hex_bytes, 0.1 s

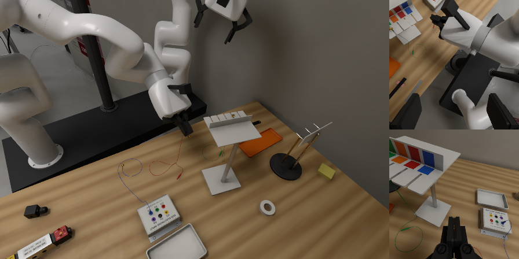R 10 436 416, 55 50 -67, -72 -11 -68, 1. L 71 225 601, -34 92 -19, -91 -27 30, 89. Camera 634, 6 73 68, 100 -9 0

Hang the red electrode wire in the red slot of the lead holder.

86277974876889C86FFFF800800800800800800000
